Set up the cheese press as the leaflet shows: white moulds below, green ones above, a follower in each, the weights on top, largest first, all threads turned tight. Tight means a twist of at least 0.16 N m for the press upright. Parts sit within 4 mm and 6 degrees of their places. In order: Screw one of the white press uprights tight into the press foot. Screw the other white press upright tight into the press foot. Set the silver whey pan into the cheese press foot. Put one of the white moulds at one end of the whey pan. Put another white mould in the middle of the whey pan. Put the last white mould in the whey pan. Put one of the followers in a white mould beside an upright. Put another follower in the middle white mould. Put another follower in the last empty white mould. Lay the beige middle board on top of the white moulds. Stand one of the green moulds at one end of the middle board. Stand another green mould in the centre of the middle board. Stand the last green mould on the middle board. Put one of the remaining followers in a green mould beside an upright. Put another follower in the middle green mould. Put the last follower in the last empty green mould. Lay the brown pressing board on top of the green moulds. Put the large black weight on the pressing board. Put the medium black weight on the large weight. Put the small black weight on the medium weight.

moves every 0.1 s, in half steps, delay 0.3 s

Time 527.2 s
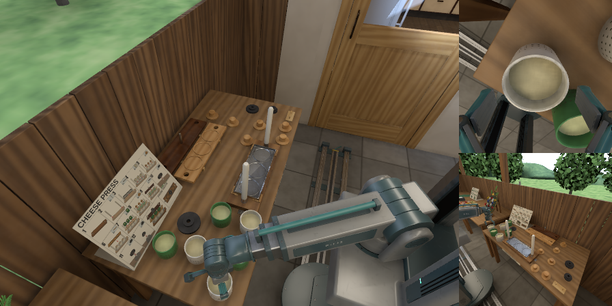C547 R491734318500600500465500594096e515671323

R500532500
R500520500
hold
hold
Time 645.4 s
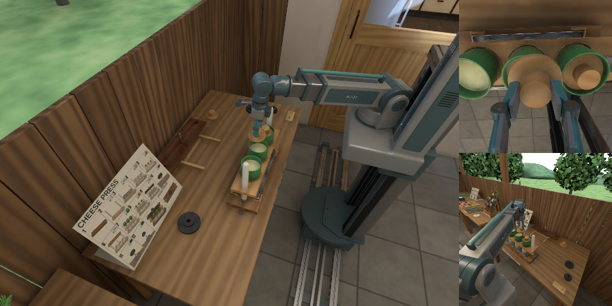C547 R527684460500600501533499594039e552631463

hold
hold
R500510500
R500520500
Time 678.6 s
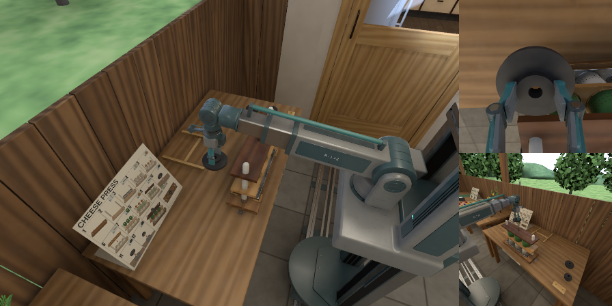C547 R484686423500600500534500594046e506634415

R590426561
R593436564
R600452565
R604468566
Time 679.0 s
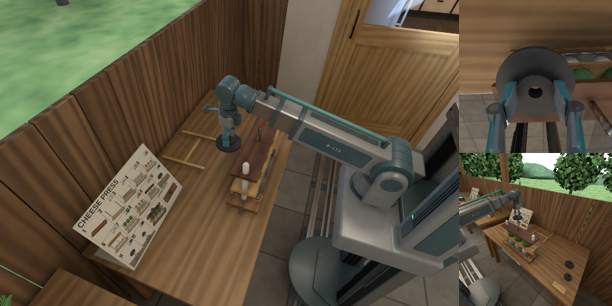C547 R498671434500600500534500594046e519621423

R605486565
R599500559
R577508545
R550510530
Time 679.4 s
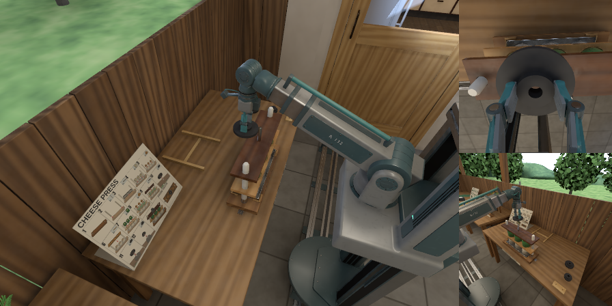C547 R514664444500600500534500594046e535614432

R524506515
hold
hold
hold
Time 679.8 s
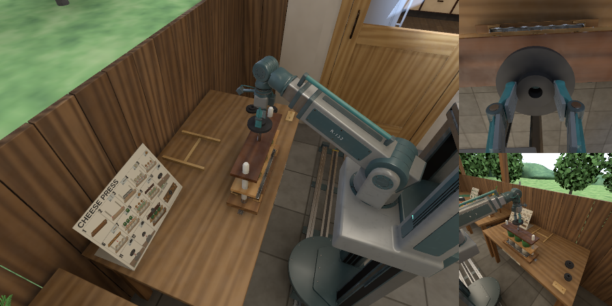C547 R529665453500600500534500594046e548616438

R500504500
R501516498
R501528498
R501536498
R500548500
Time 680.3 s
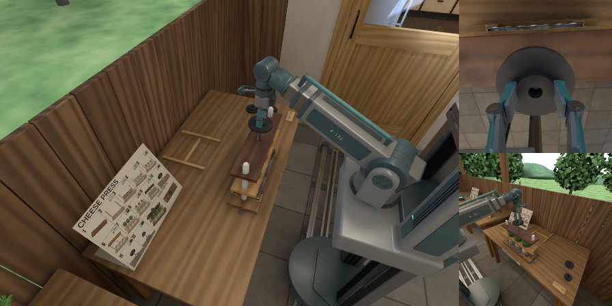C547 R530666454500600500534500594046e548617439

R500564500
R500570500
R501566498
R501548498
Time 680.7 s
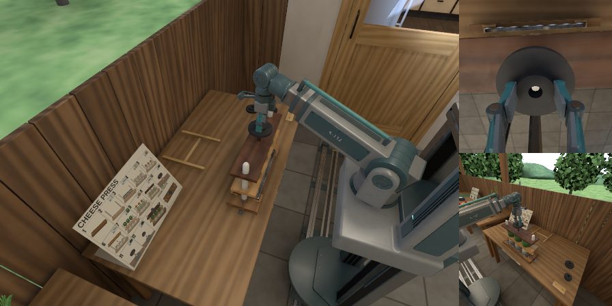C547 R530673453500600500534500594046e549623439

R501534498500498500516
R500516500
hold
hold
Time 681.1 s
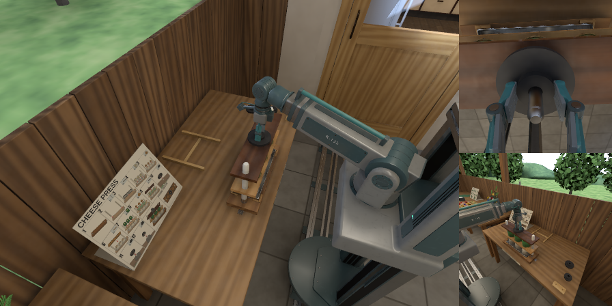C547 R530686453500600500534500594046e549633438

hold
hold
R500486500
R499470504
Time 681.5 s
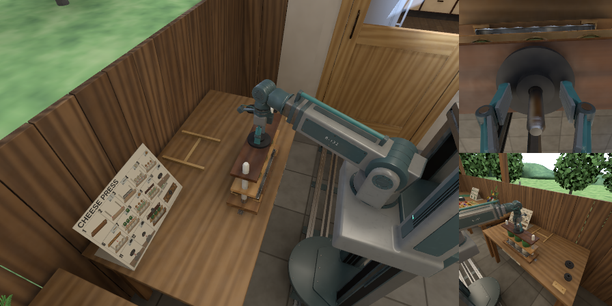C547 R530688453500600500533500594062e549634438

R487452521
R472448542
R451468572
R437498594
R430524606
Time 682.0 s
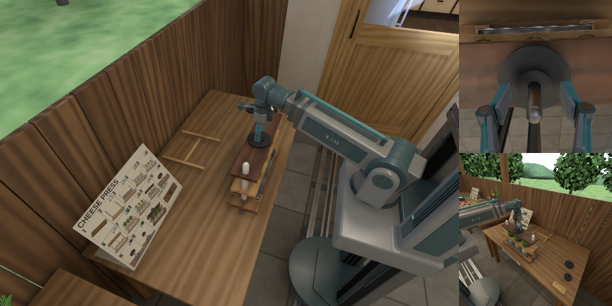C547 R529683454500600500533500594062e549631439

R429540607
R430548606
R433552606
R437554607
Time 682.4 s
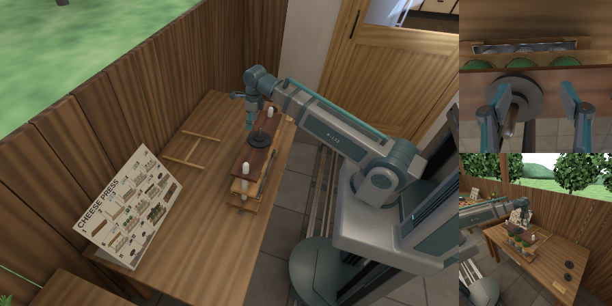C547 R519681469500600500533500594062e538628453

R444556610
R455556614
R463556616
R478556621
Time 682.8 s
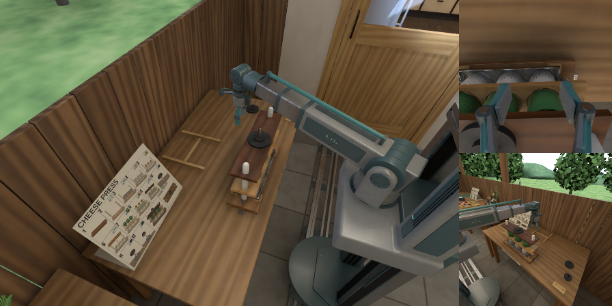C547 R507690488500600500533500594062e525635472

R491554621
R508554623
R523550620
R537550619
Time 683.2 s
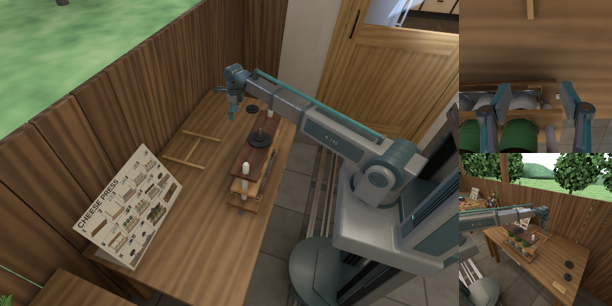C547 R500700509500600500533500594062e517644491

R547548617
R551548615
R551550615
R552552614
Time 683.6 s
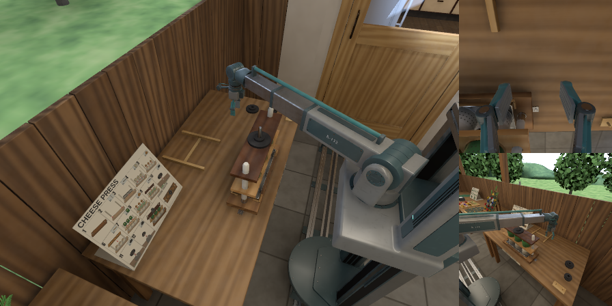C547 R503710531500600500533500594062e519652511

R552556614
R552558611
R549560611
R551562610
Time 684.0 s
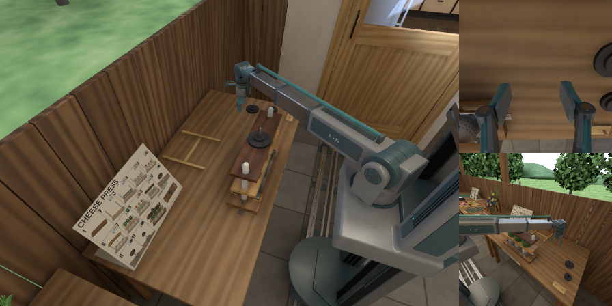C547 R512719551500600500533500594062e526660531

R549564608
R547564604
R544562596
R534554571
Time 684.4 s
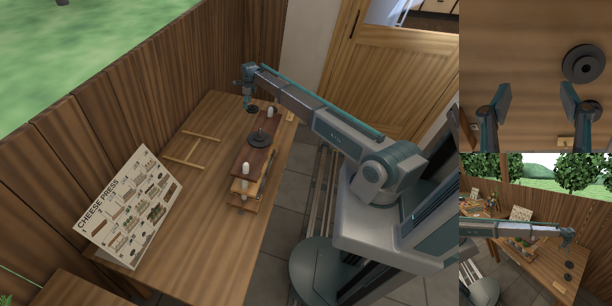C547 R521729571500600500533500594062e533670550

R522538548
R510522522
R505510510
hold
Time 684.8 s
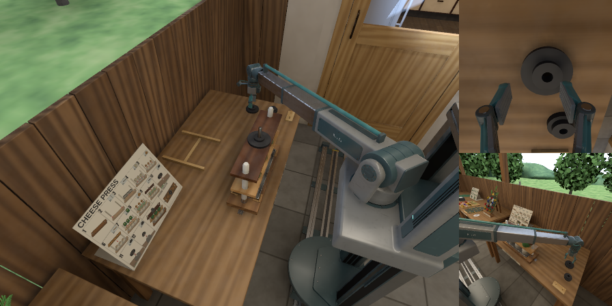C547 R528739587500600500533500594062e539680566

hold
hold
R498510499
R498524499
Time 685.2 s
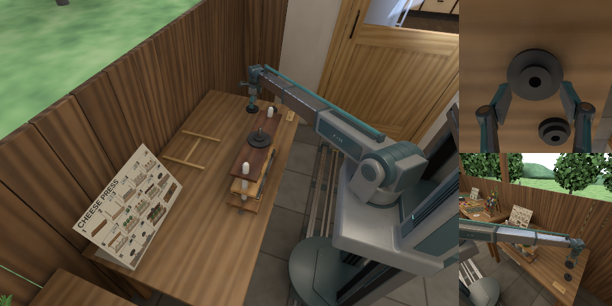C547 R530743591500600500533500594062e540682569

R497534500
R499534502
R499522502
hold
hold
